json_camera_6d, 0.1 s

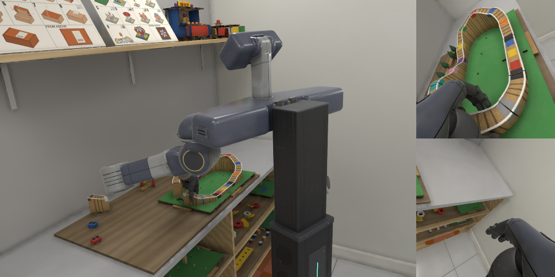R 454 65 1613, 8 96 28, -3 -28 96, 96, tips 15 -12 123, 21 106 124, 4 106 125, -13 107 122, -28 104 102. L -65 254 1479, 8 96 28, -17 29 -94, 43, tips 14 -18 124, 23 -76 125, 6 -76 126, -10 -42 59, -22 -40 54. Base. Camera 725, -8 -96 -28
{"right": {"position": [0.454, 0.065, 1.613], "rotation": [-0.996, 0.089, -0.009, -0.034, -0.279, 0.960], "gripper": 0.096, "thumb": [0.015, -0.012, 0.123], "index": [0.021, 0.106, 0.124], "middle": [0.004, 0.106, 0.125], "ring": [-0.013, 0.107, 0.122], "little": [-0.028, 0.104, 0.102]}, "left": {"position": [-0.065, 0.254, 1.479], "rotation": [0.983, -0.023, -0.183, -0.169, 0.291, -0.942], "gripper": 0.043, "thumb": [0.014, -0.018, 0.124], "index": [0.023, -0.076, 0.125], "middle": [0.006, -0.076, 0.126], "ring": [-0.010, -0.042, 0.059], "little": [-0.022, -0.040, 0.054]}, "base": [0.000, 0.000, 0.000]}

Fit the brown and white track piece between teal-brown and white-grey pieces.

{"right": {"position": [0.454, 0.065, 1.613], "rotation": [-0.996, 0.089, -0.009, -0.034, -0.279, 0.960], "gripper": 0.096, "thumb": [0.015, -0.012, 0.123], "index": [0.021, 0.106, 0.124], "middle": [0.004, 0.106, 0.125], "ring": [-0.013, 0.107, 0.122], "little": [-0.028, 0.104, 0.102]}, "left": {"position": [-0.069, 0.235, 1.475], "rotation": [0.984, -0.021, -0.178, -0.164, 0.294, -0.942], "gripper": 0.049, "thumb": [0.015, -0.014, 0.124], "index": [0.023, -0.079, 0.125], "middle": [0.006, -0.079, 0.126], "ring": [-0.010, -0.040, 0.065], "little": [-0.021, -0.039, 0.058]}, "base": [0.000, 0.000, 0.000]}
